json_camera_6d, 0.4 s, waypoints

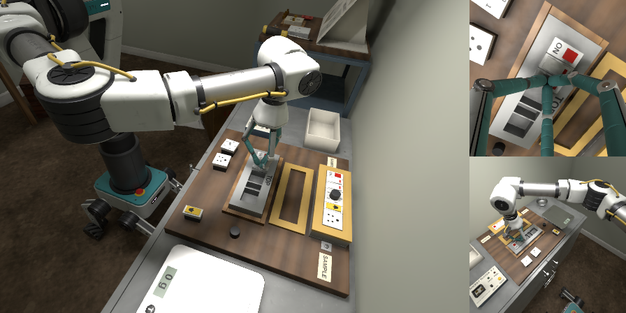R 75 18 691, -6 72 69, 94 27 -20, 3, tips 0 -8 199, 6 3 198, -7 3 198. Camera 560, 6 -72 -69
{"arm": {"position": [0.075, 0.018, 0.691], "rotation": [0.325, -0.635, 0.700, 0.944, 0.267, -0.196], "gripper": 0.003, "thumb": [0.000, -0.008, 0.199], "index": [0.006, 0.003, 0.198], "middle": [-0.007, 0.003, 0.198]}}

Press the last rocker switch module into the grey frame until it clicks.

{"arm": {"position": [0.074, 0.023, 0.694], "rotation": [0.324, -0.633, 0.703, 0.943, 0.270, -0.192], "gripper": 0.023, "thumb": [0.000, -0.019, 0.200], "index": [0.018, 0.011, 0.201], "middle": [-0.017, 0.012, 0.201]}}
